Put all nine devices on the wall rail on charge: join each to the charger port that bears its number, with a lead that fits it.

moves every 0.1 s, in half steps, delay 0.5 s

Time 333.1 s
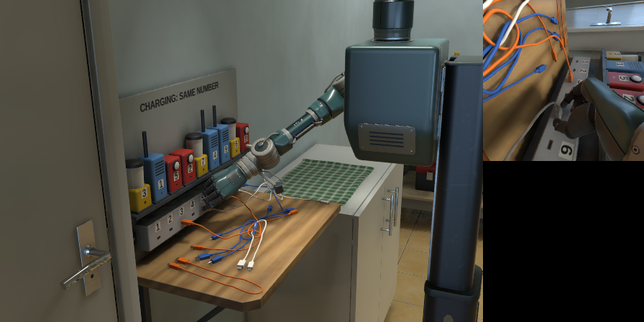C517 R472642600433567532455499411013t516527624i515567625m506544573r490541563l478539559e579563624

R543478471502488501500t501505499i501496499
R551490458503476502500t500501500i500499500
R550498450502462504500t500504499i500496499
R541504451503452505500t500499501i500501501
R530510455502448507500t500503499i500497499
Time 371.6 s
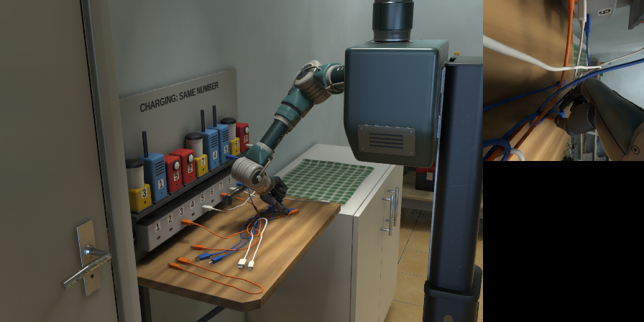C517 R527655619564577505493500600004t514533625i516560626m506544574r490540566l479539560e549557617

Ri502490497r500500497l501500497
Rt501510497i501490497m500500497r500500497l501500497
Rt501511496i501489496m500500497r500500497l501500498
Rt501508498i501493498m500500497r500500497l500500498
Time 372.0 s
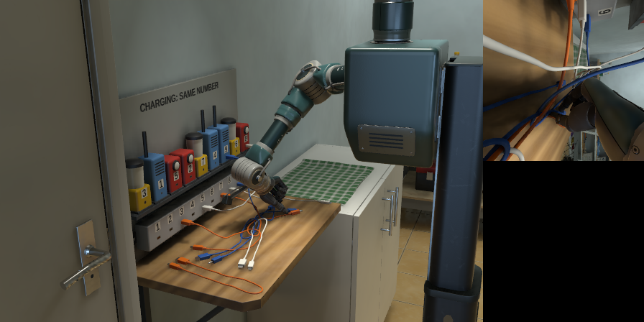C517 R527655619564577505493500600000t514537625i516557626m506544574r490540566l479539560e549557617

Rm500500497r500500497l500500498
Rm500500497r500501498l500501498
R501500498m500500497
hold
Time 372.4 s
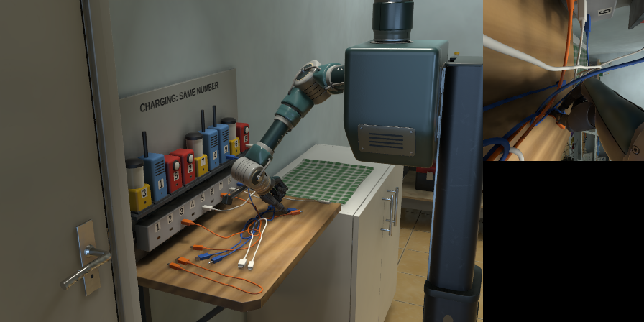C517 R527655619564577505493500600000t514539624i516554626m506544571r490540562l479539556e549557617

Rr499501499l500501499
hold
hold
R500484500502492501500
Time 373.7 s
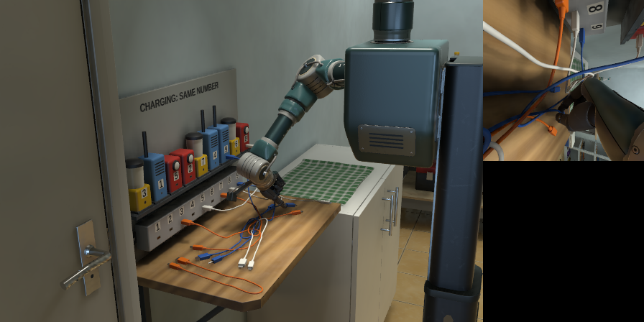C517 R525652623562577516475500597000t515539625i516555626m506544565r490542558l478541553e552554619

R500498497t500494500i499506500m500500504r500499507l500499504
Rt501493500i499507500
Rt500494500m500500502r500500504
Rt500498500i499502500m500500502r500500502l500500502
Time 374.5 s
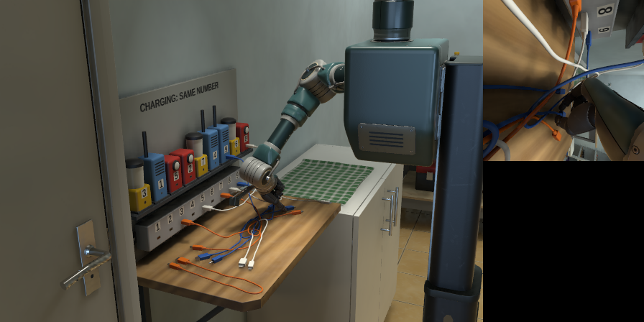C517 R525655623561577518471500596005t515532624i516561625m506544570r490540565l478540557e553557619

Rm500500501
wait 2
R501492498
R501482498
R502468497
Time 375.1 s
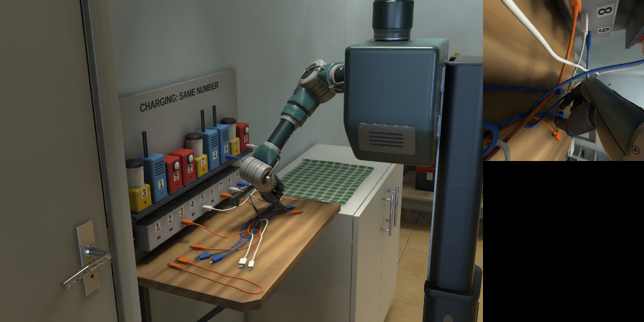C517 R525655623561577518471500596006t515532624i515561625m507544574r490540566l479539559e553557619

R502458497501498498500t500497500i500503500
R507458498504482495500t500495500i500505500
R514468498505466491500
R518482499504458488500
R518494499504458488500
R514512498503470492500
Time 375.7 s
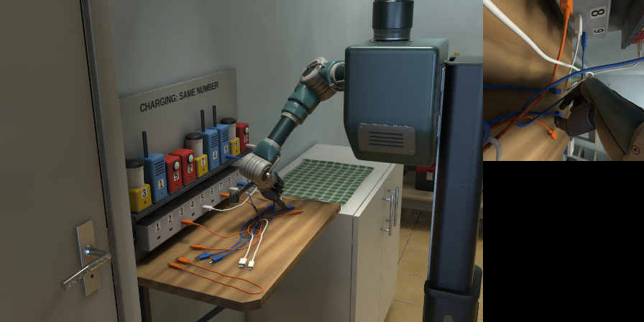C517 R525651623561577518471500596006t515532624i515561625m507544574r490540566l479539559e555555620

R508522499502482497500
R504518498
hold
hold
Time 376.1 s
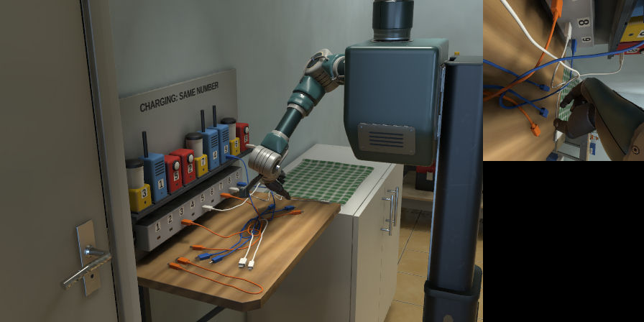C517 R528644624559572536448500585013t515527624i515566625m507544574r490540566l479539559e558549622

hold
R502510497496494499500e519512505
R504524498490488500500e534518509
R507528501492490501500e525520504
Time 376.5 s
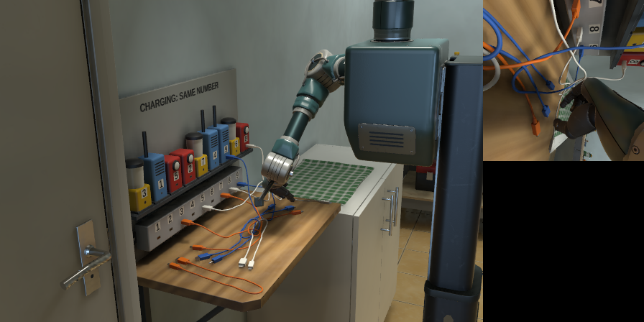C517 R529648625556570544438500579013t515527624i515566625m507544574r490540566l479539559e558551622

R504526501497496500500
R501522498
R500516497
hold
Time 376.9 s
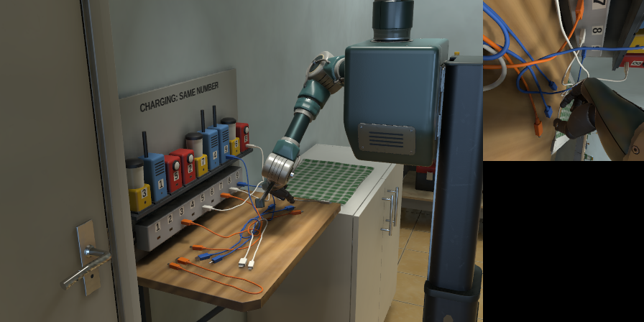C517 R529649625555571544436503577013t515527624i515566625m507544574r490540566l479539559e559552622

hold
Rt500503500i500498500
Rt500506500i500496500
hold
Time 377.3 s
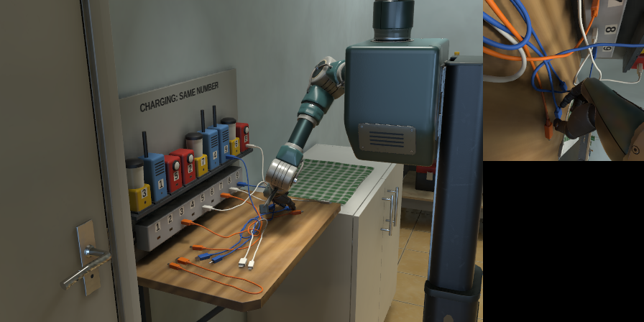C517 R530655625554572544434505575013t515527624i515566625m507544574r490540566l479539559e561556622

Rt500505500i500495500
Rt500504500i501494500
Rt500504500i501494500
Rt500505499i501492498
Rt502516495i503482494m500500498r500500497l500500498
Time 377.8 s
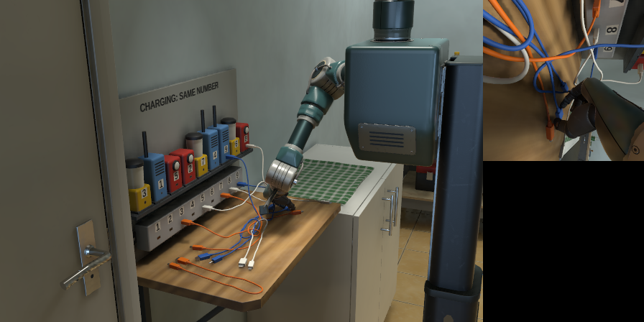C517 R530655625554572544434504575010t515530624i515565625m507544574r490540566l479539559e561556622

Rt503525490i505473489m500500497
Rt503527489i505472488m500500497r500500497l501500497
Rm500500497r500500497
Rm500500497r500500497l501501498
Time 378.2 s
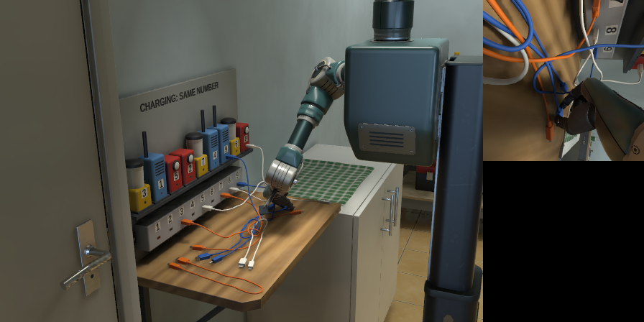C517 R530655625554572544434504575005t515534625i515563627m507544574r490540566l479539559e561556622

Rm500500497r500500497l500500498
Rm500500497r500500497l500500498
hold
Rm500500497r500501497l500501498
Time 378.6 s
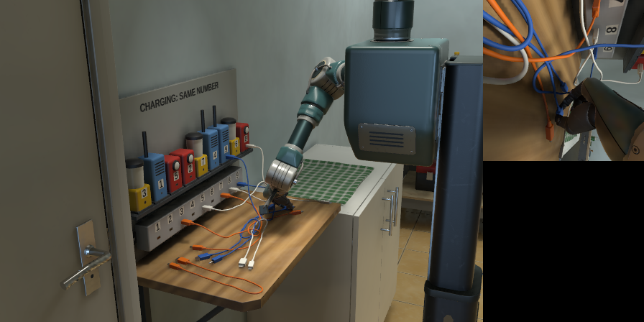C517 R530655625554572544434504575002t515535624i515561626m507544571r490540564l479539557e561556622

R504490495
R506476492m500500497l500501498
R526470483496504505500t503523491i503475490r500501498
R545474469494512508500t502515495i501483494m500501498l500501499
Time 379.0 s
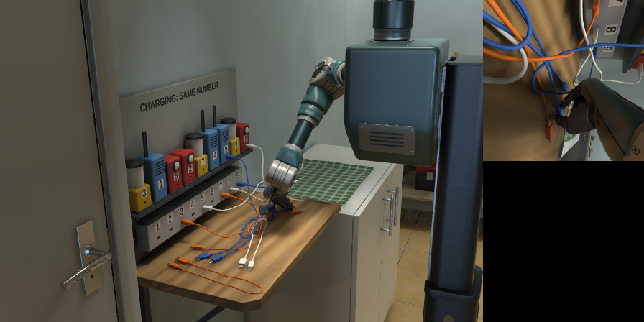C517 R530655625554572544434504575002t514536624i516561626m507544567r490540560l479540554e561556622

R548474464493530512500t502512496i500486495r500501499l500501499
R537472463492546514500t503515495i501483494r499502499
R523472465492554514500t503518494i503481493
R512474469494558513500t503521493i504478492
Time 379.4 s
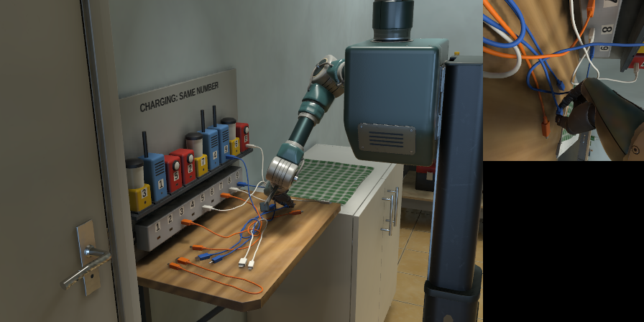C517 R531652625554572543434504575002t514535624i517561626m507544564r490541557l478541552e562554623

R505476474499560512500t503524491i504476490
R501476476500560510500t504526490i505474489
R495476473501558508500t504523491i500476490
R493478474501558508500t508518493i495480491
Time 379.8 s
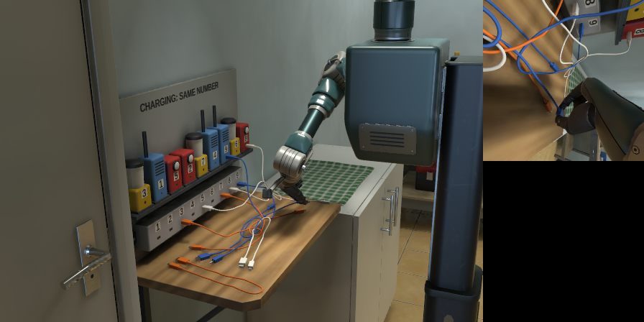C517 R540647617555580525454504589004t514534624i515561626m507545563r490542556l478542551e570552625

R490478474502558507500t511518494i502481493
R487478477503558505500t509514496i502487496e486490499
R485480478502558504500t506517495i503485495e478482498
R483480476503558502500t503516495i502486495e478480498
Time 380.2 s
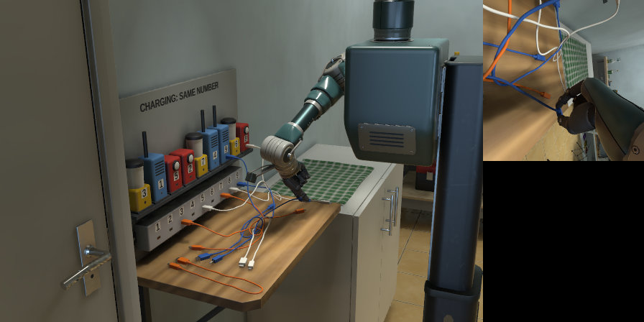C517 R541642610553585499497503600000t509537624i520560626m507545563r490543556l478542551e571553626

R483480479503560502500t501515495i502487495e481480498
R480482480503560502500t500514495
R479482478503558500500t501517494i502484494
R479484478501558498500t501514496i502486496
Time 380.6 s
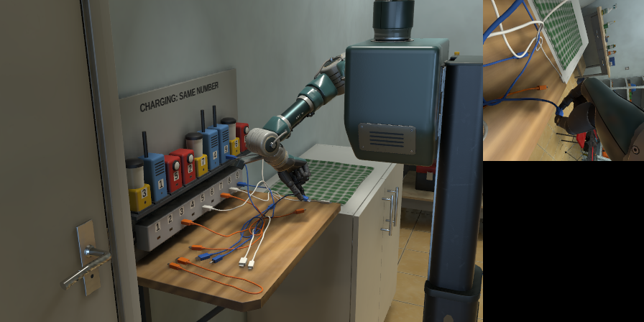C517 R538637605543588480540501592004t516534625i516560626m507545563r490543556l478542551e569553625

R476484479500558500500
R476484479500560500500t502516495i502483495
R475486480501560498500t502515495i502484495
R473486479500558497500t502518494i502482494
